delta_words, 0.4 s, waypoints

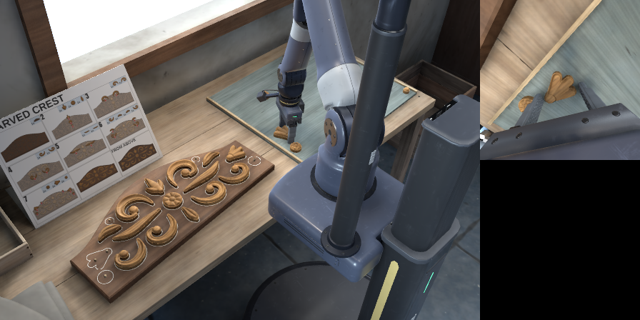R 153 1112 1254, 0 100 0, -25 0 97, 72. Base. Camera 1136, 0 70 71, 100 0 0

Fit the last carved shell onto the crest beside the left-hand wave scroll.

R down 2 close 40 B500500500
